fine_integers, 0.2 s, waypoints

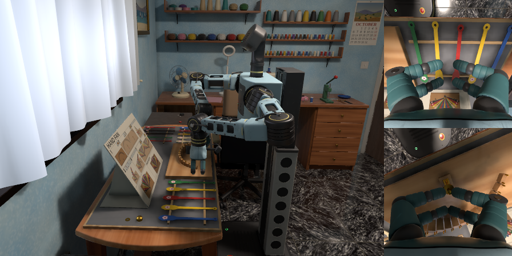R 311 22 70, 5 13 -99, 34 93 14, 7, tips 19 -11 109, 19 13 110, -19 7 108, -19 -7 108. L 326 360 114, 0 0 -100, 0 100 0, 14, tips 19 15 109, 19 -15 109, -19 -15 109, -19 15 109. Base. Camera 320 1376 662, 3 -95 -32, -100 -3 1
31137,2211,7004,5386,30629,2135,744,1857,-1079,10924,1857,1285,10955,-1857,678,10802,-1857,-681,10803,32583,36009,11380,-48,31411,-18,1425,1856,1505,10912,1857,-1540,10899,-1857,-1538,10898,-1857,1521,10896,0,0,0

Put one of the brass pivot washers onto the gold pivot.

31152,2236,6263,5390,30626,2159,0,1857,-821,10772,1857,854,10710,-1857,577,10720,-1857,-580,10720,32579,36008,11382,-49,31420,-37,1419,1856,1458,10921,1857,-1575,10916,-1857,-1575,10915,-1857,1559,10915,-2,-5,-2
